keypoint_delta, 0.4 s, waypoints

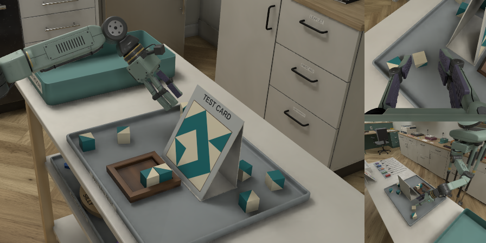R 1 721 1271, 68 69 -24, -33 0 -94, 52. Base. Camera 828, 2 53 85, 100 -4 0

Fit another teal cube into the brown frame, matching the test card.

R486544481519462550558462542 B500500500
